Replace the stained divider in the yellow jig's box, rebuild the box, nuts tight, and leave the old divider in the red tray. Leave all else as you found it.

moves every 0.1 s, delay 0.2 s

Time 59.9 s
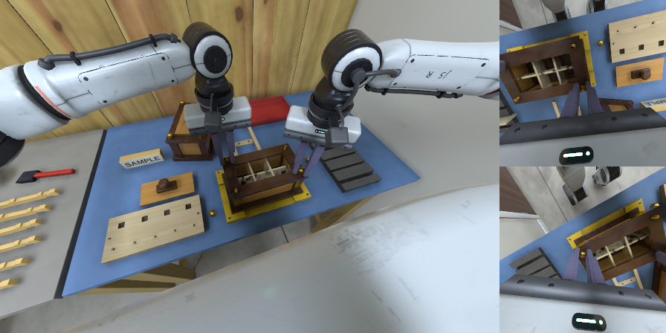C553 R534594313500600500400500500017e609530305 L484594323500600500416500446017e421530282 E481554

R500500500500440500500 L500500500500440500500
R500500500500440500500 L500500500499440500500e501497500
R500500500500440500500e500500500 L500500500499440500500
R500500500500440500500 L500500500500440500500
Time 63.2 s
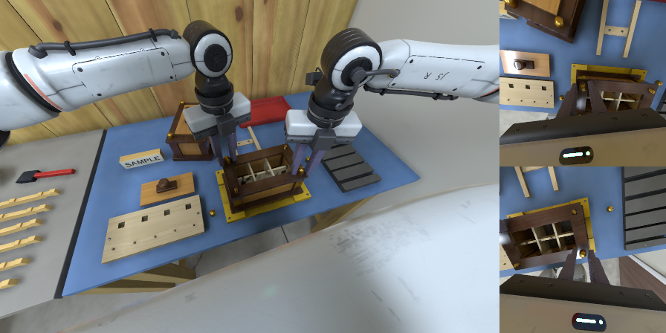C553 R534593313500600500597500474027e609531305 L484593323500600500595500530027e421527282 E481554

R500500500500560501500e501495498 L500500500500560500500
R500500500500560501500 L500500500500560500500
R500500500500560500500 L500500500500560500500e500500500
R499500500500560500500 L500500500500560500500
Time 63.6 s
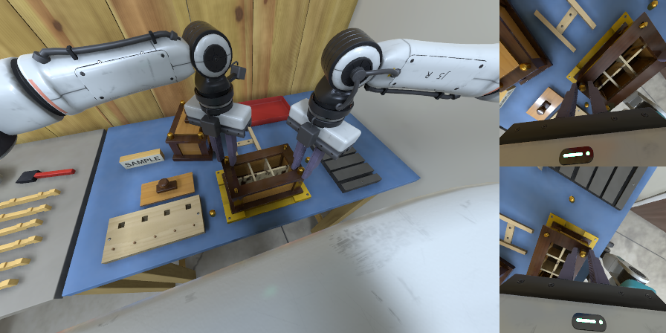C553 R534593313500600500539500408027e609530305 L484593323500600500583500444027e421528282 E481554

R499500500500560500500 L500500500500560500500
R500500500500560500500 L500500500500560500500
R500500500500560500500 L500500500501560500500e500499500
R500500500500560500500e502497499 L500500500501560500500
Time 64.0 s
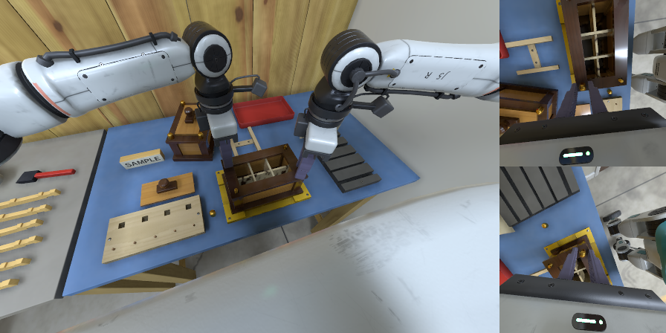C553 R534593313500600500453500412027e609530305 L484593323500600500508500400027e421530282 E481554

R500500500500560500500 L500500500500560500500
R500500500500560500500 L500500500500560500500
R500501500500560500500 L500501500500560500500
R500500500500560500500e500497499 L500500500500560500500e500500501
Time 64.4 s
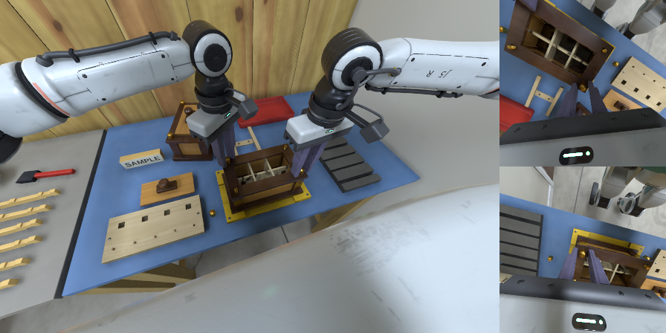C553 R534593313500600500400500493027e609529305 L484593323500600500420500440027e421530282 E481554

R500500500500555500473 L500500500500556500473
R500500500500535500500 L500500500500535500500
L500500500
R500499500500502500500
